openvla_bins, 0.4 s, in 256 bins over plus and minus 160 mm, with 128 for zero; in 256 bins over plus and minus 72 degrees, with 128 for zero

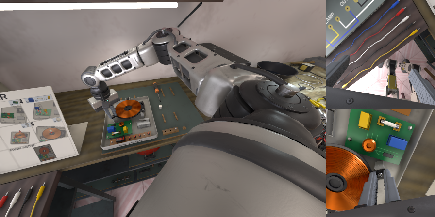R -256 31 546, 0 71 71, -70 50 -51, 13. L -468 209 81, 0 71 71, 62 -56 56, 110. Base. Head -52 45. Camera 1286, 0 -71 -71

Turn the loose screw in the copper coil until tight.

128 128 128 128 69 69 30 128 128 128 128 128 128 255 128 128 128 128 128
